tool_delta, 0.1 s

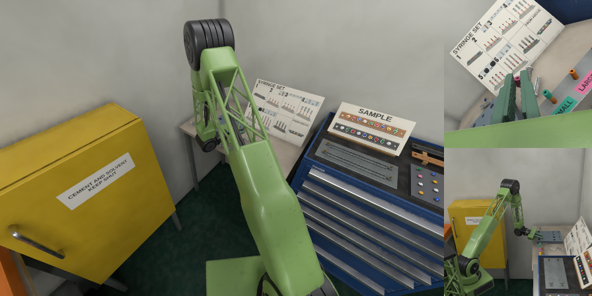R 125 621 791, 85 11 52, 42 45 -79, 10. Base. Head -5 44. Camera 741, 0 69 72, 100 0 0

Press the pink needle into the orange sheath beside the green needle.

R517531508512500471490 B500500500
